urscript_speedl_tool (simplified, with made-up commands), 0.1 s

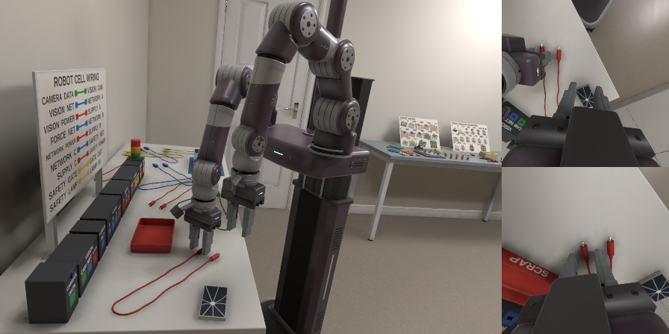R -87 498 799, 0 100 -1, 84 0 -54, 35. L 15 377 708, 0 100 1, 84 0 -54, 35. Base. Camera 1322, 3 29 96, 99 -12 0

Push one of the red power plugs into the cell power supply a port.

right: speedl(in_tool([-0.001, 0.004, 0.028, 0.00, 0.00, 0.00]), a=5)
right: rq_move(160)
left: speedl(in_tool([0.000, 0.000, 0.000, 0.00, 0.00, 0.00]), a=5)
left: rq_move(160)
set_base([0.000, 0.000, 0.00])
